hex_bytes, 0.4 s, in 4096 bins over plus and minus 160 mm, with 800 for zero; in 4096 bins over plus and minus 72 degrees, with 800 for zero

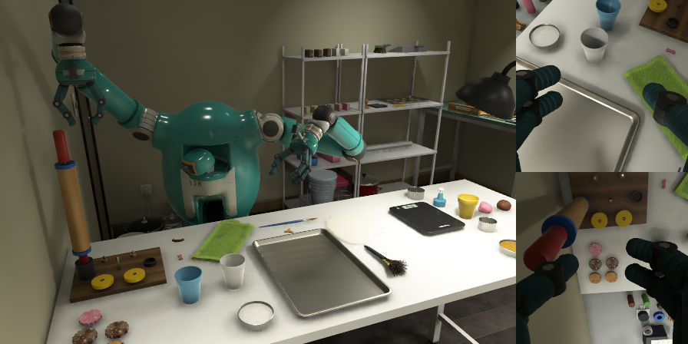R -448 187 982, 0 100 0, 96 0 29, 37, tips 0 -28 146, 12 27 147, -12 27 147. L 66 388 1091, -58 61 -54, -68 1 73, 65, tips 0 42 145, 12 -40 146, -12 -40 146. Base. Camera 652, -1 33 94, 100 3 0

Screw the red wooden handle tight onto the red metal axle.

7DD6F37F87FD7FF64DB368008008008008008008008008008008008008008008007AB800800800800800800800800800800800800
